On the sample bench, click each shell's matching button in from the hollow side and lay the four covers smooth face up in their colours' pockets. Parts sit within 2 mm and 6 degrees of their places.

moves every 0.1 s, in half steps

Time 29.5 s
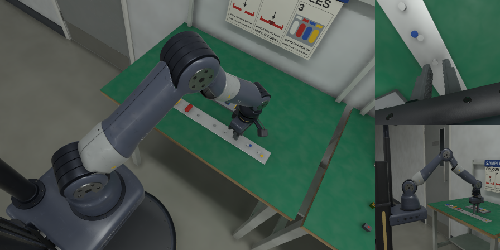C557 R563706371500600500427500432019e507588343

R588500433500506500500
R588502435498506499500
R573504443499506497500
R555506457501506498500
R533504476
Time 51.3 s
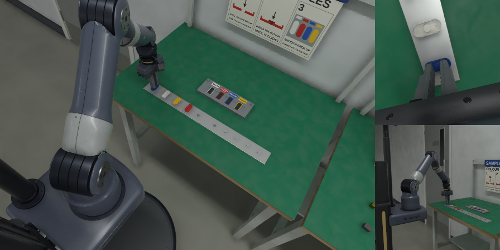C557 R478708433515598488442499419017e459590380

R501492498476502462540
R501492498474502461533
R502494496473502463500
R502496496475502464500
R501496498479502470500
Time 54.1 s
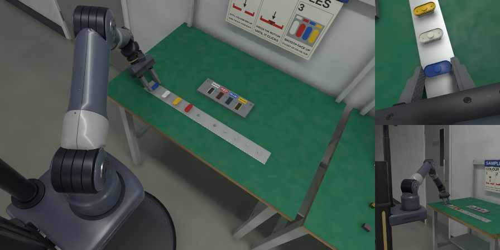C557 R479711432552577463442500419044e447608393

R498490499517498525500
R497490501525500536500
R496494500529500542500
R496496500532498546500
R493498501532498546500
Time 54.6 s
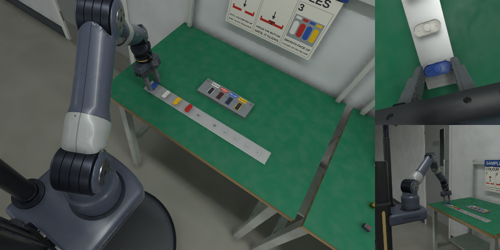C557 R477709433520597485443500418044e456593383

R495498502532500546500
R495500502532500546500
R495500502532500546500
R493500501532500546500
R495500502532498546500
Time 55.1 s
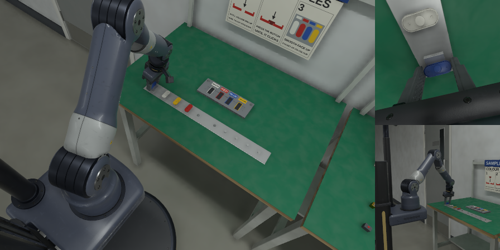C557 R476710434479597515442500418044e468587375

R495502502529498542500
R495506502525500536500
R496506503520500527500
R498506499512500517500
R498504499507500510500
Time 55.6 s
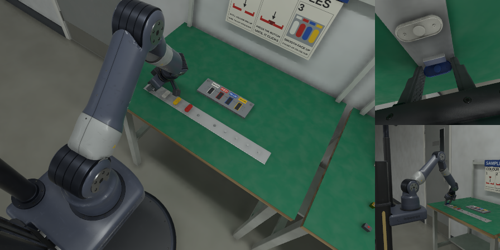C557 R475711435456585531442500418044e479591374

R499502497
R502500496
R505498494497500496500
R508496493495500491500
R509496491490500484500
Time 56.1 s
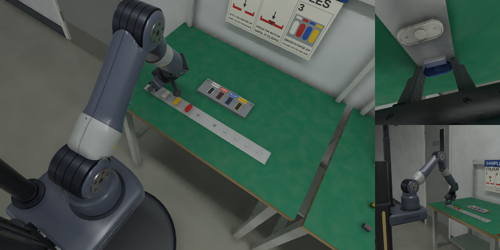C557 R476711434459586529442500419044e479591374

R510496489482500476500
R511498490479500470500
R511498492478500468500
R511498492478500468500
R511498492479500468500
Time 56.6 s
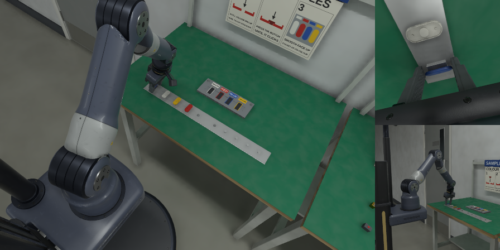C557 R479711432484598511442500418044e470588375

R511500492480500471500
R508502493484500477500
R507502494490500484500
R506502496494500489500
hold
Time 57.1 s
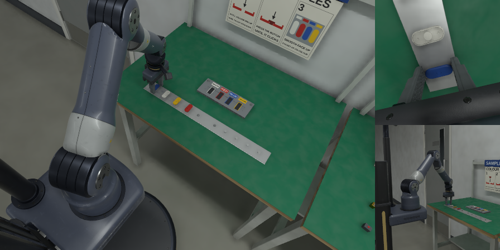C557 R480711431500600500443500418044e465589377

R502500496
hold
hold
R504492497
R511484496
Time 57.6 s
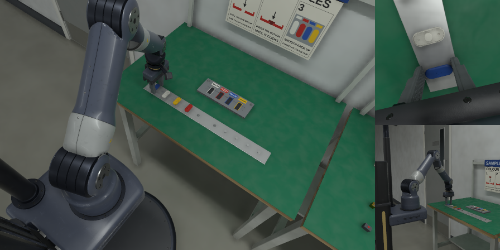C557 R481711431500600500443500418044e465588377

R532474493
R558468489
R585472484
R601478481
R610486481
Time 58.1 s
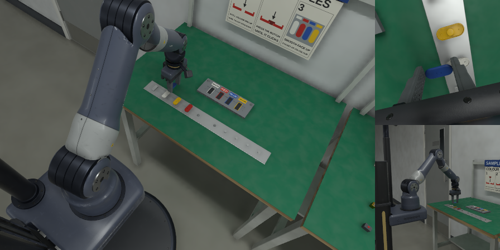C557 R501704428500600500443500418044e473586372

R610494483
R610500481
R610500481498500499500
R612500482
R612502482
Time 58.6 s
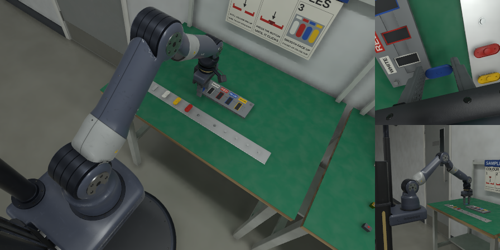C557 R532704423500600499443499418044e489594370

R611502479
R606502481
R589504484
R568506487
R544506492
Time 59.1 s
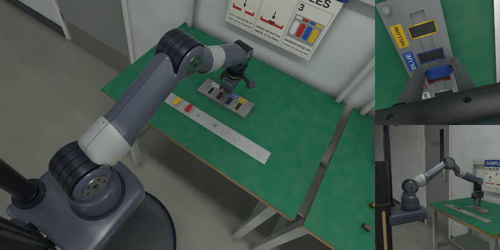C557 R556706419500600499443499418044e502605368

R520504496
R505502498
hold
hold
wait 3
R497498501
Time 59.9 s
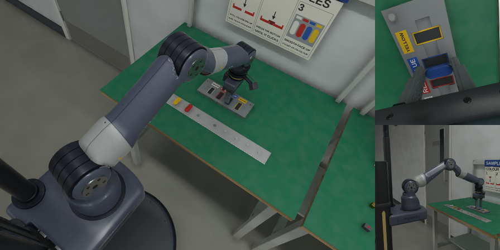C557 R557707419500600500443500418044e504607367

hold
hold
hold
R504502497497502496500
R506506496495502491500
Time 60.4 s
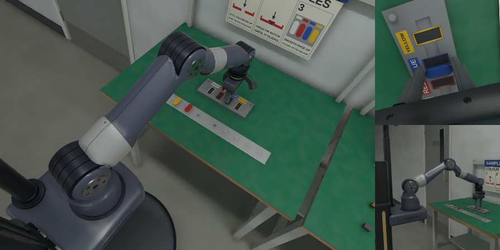C557 R558707419502600498442500418044e504607368

R509512495492502488500
R510516493491502487500
R509516495493502490500
R504512497
R499506497499500497500
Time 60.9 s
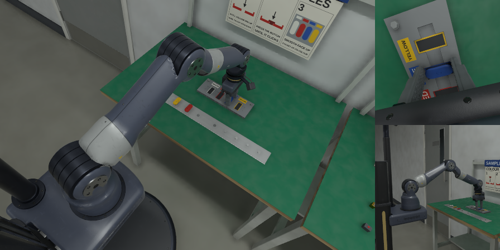C557 R560711419510599493441500419044e503609370

R498502499
hold
R498500499
R496500500
R495498502
hold
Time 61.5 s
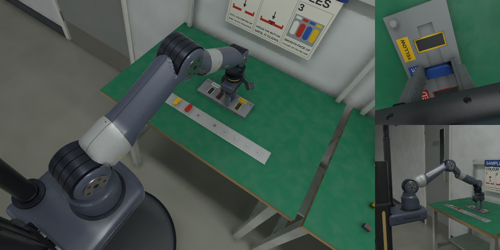C557 R559711419511599492441500419044e503609370

R496498500500500500507
hold
hold
hold
hold
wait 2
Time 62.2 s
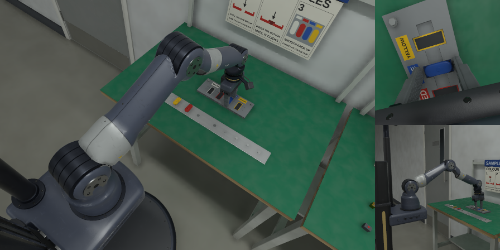C557 R559711419511599492441500419051e503609371

hold
R496492498
R491484496498500499500
R473474492494500493500
R451470486490500484503
R428474480484500477500
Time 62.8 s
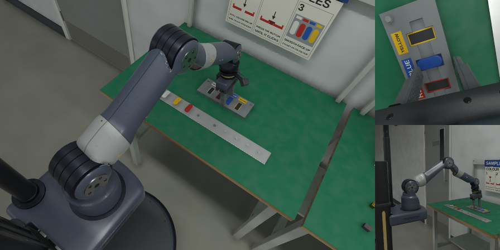C557 R553707417516598488441500419054e497602371

R415484474480500473500
R407492472477500469500
R404498473478500468500
R406502474478500468500
R409504473479502470500
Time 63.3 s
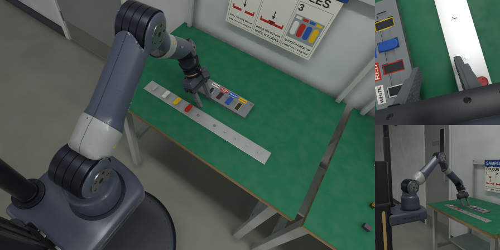C557 R528705410543585469442500419054e478593376

R426506479482502476500
R444508483488500483500
R466506488493500490500
R484504492
R495502496498500499500
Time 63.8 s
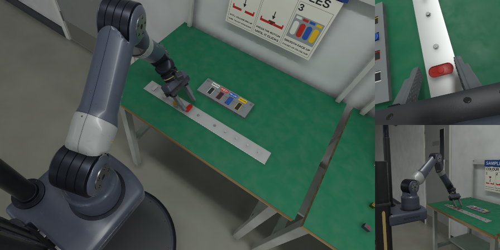C557 R515707407554575461441500419054e468594381

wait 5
R501500498
hold
hold
hold
R502504496
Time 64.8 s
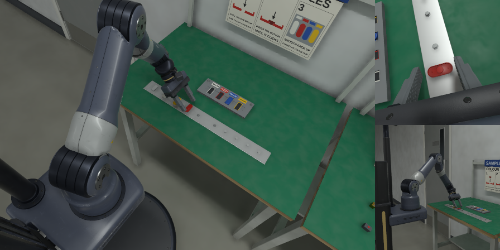C557 R515707407554574461442500419054e468595382

R502510496
R502518496
R502520496
R502514496
R502506496
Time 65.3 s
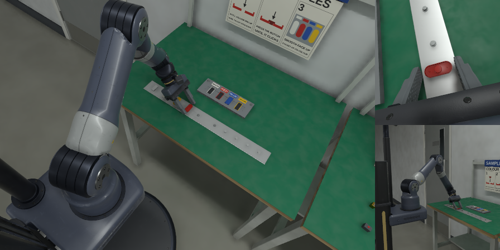C557 R515711406554574461442500419054e469598383

R501502498
hold
hold
R499498497500500500487
hold
hold
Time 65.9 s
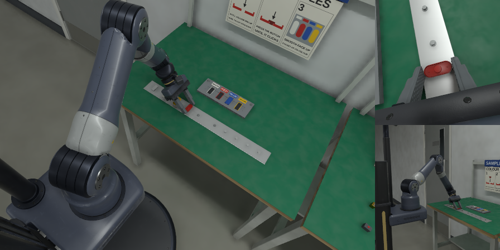C557 R515712406554574461442500419044e469598384

hold
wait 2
R501496498501500503500
R501492498504500506500
R499490497511500514500
R498488499519500526500
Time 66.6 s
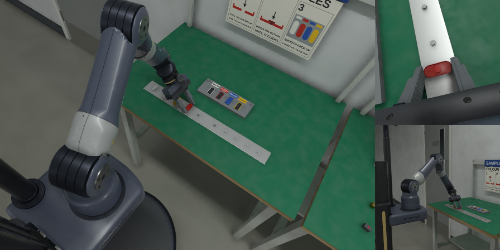C557 R515711406550579464442500419044e470595381

R496492498525498536500
R496494500529498542500
R496496500530500545500
R496496500532500546500
R495498502532498546500
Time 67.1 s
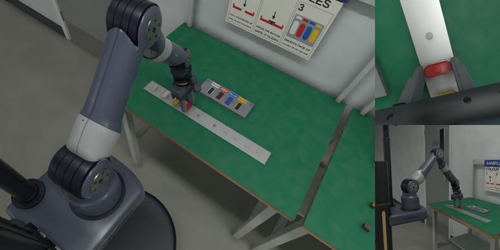C557 R514709407516598488442499419044e478585368

R495500502532498546500
R492502503534500546500
R492500503534500546500
R493502501530500545500
R495504502529500542500
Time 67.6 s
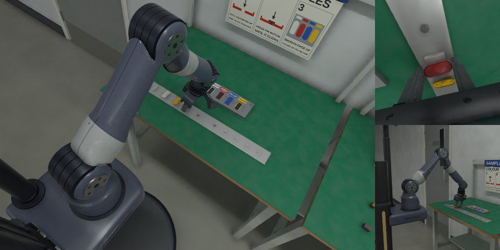C557 R512710408475595517442499419044e492586360

R495504502526498534500
R495506502521498525500
R497506501512500517500
R498506499505500509500
R499506497
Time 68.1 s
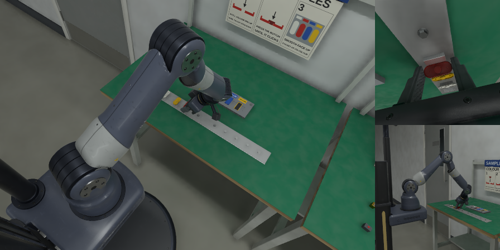C557 R512711409455584532442500418044e501592358

R502504496
R505502494497500496500
R509502491493500490500
R510502489488500483500
R509500491482500476500
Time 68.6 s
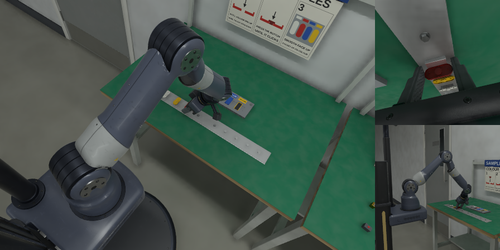C557 R513711408460587528442500418044e499591358

R508498493479500470500
R508498493478500468500
R508498493478500468500
R510498492478500468500
R510500493482500472500
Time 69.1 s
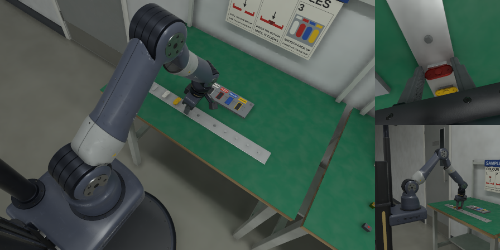C557 R516711406487599509443500418044e490586361

R508502493484502477500
R505502494488502483500
R504504495493500490500
hold
R501504498498500499500
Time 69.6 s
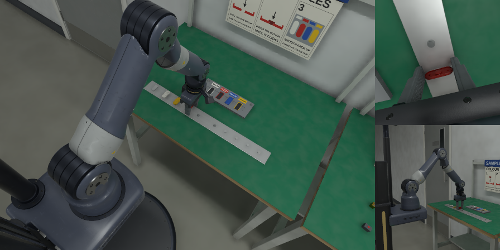C557 R517711405500600500442500418044e486585363

hold
R499502497
hold
R499498497
R496494498
R492490503
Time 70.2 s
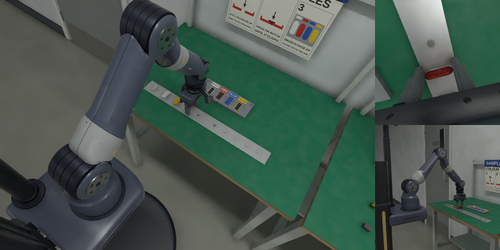C557 R517710405500600500442500418044e486585363

R488490508
R482494511
R479498512
R482504509
R489508506
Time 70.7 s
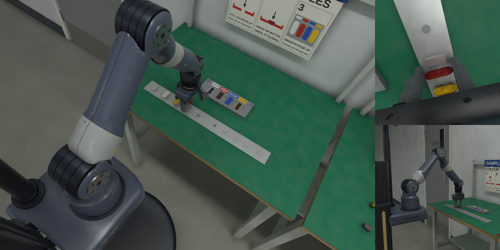C557 R512710408500600500442500418044e483584365

R495508502
R500504500
R504502497
R504500495
R505498494
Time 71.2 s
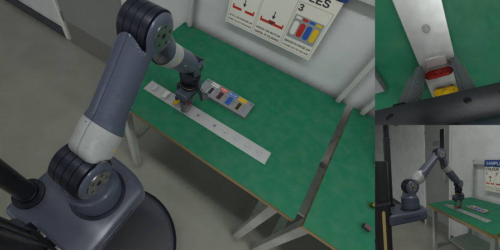C557 R513711408500600500442500418044e483585366

R508498493
R509498491
R509496491
R511496490
R511498490
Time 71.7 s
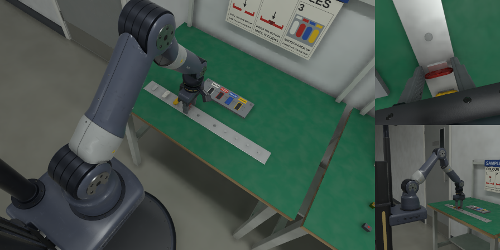C557 R515711406500600500442500418044e485585364

R511500492
R508502493
R505502494
R503502495
hold
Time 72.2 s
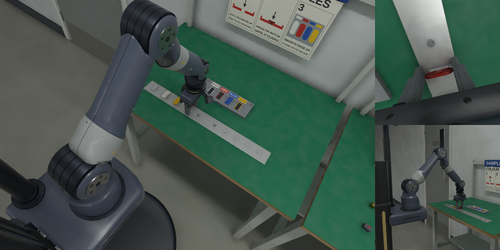C557 R517711405500600500442500418044e486585364

R502502496
hold
hold
R499498497
R498494499
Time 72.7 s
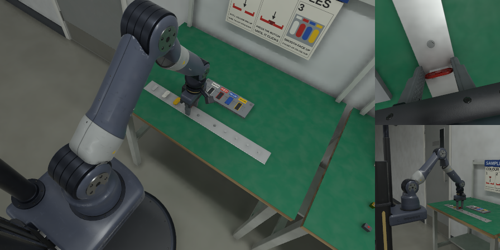C557 R517711405500600500442500418044e486585363

R492490503
R485490508
R482494511
R481498513
R484502510
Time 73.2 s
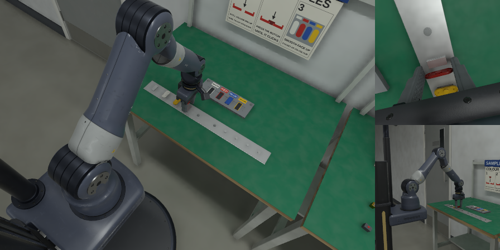C557 R513710408500600500442500418044e483584364

R489506506
R495508502
R498506499
R502502496
R504500495
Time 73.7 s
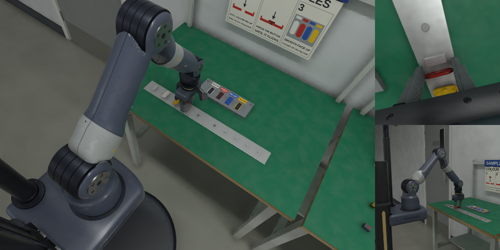C557 R512711408500600500442500418044e483585366

R507498494
R508498493
R509496491
R509496491
R511496492
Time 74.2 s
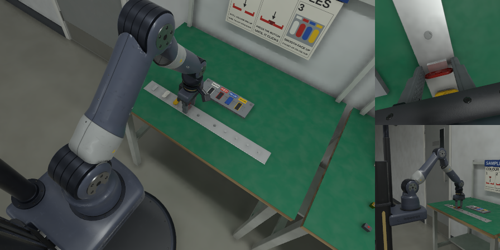C557 R515711407500600500442500418044e484585365

R511498492
R509500491
R509502491
R505502494
R504502495
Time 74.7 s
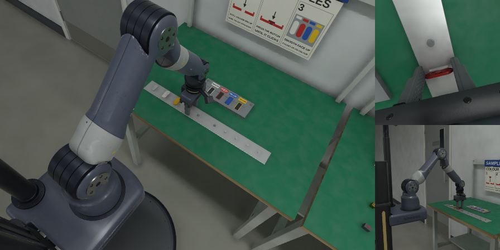C557 R517711405500600500442500418044e486585364

hold
hold
hold
R499500497502500501500
R498498499503500504500
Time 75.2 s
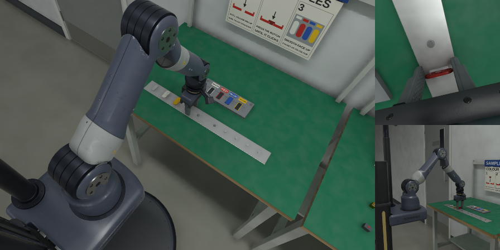C557 R517711405499600501442500418044e486585363

R496498500509500513500
R495496502516500523500
R493498501522500532500
R492500503528498539500
R496502505524498533500
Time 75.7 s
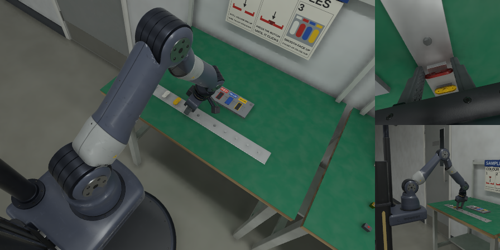C557 R515711406473595518442500418044e494587359

R496504505519500525500
R495504502511500514500
R498502499504500506500
R498500499498500499500
R501500498496500494500
